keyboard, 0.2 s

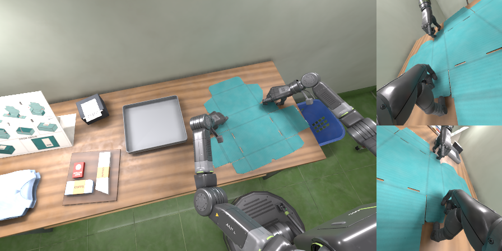R 427 911 558, -7 100 1, -100 -7 -1, 30, tips 16 15 107, 16 77 107, 6 44 75, -9 40 66, -21 39 60. L 130 912 424, 4 100 5, -76 6 -65, 30, tips 14 -16 107, 16 -78 107, 6 -43 75, -10 -40 66, -21 -39 59. Base. Camera 910, -2 90 43, 100 3 0

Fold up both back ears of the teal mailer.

R> a13 s15 x4 L> a16 s7 x3
